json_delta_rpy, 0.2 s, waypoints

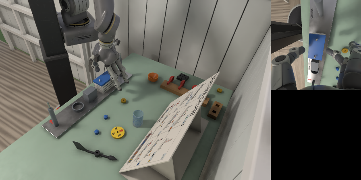R 89 -324 102, -4 18 -98, 50 -85 -17, 69, tips 0 -48 173, 30 110 168, 0 44 173, -30 112 167. Base. Camera -125 -1028 665, 36 64 -68, 89 -45 4

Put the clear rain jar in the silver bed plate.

{"arm": {"position": {"x": 0.2, "y": -0.1, "z": 10.8}, "rotation": {"roll": 0.2, "pitch": 0.1, "yaw": 0.0}, "grip": 0.46, "thumb": {"thumb_x": 0.0, "thumb_y": -0.7, "thumb_z": 0.2}, "index": {"index_x": 0.0, "index_y": 12.8, "index_z": -9.9}, "middle": {"middle_x": 0.0, "middle_y": -0.2, "middle_z": 0.8}, "ring": {"ring_x": 0.0, "ring_y": 10.0, "ring_z": -7.9}}, "base": {"forward": 0.1, "left": 0.0, "turn_left": 0.0}}
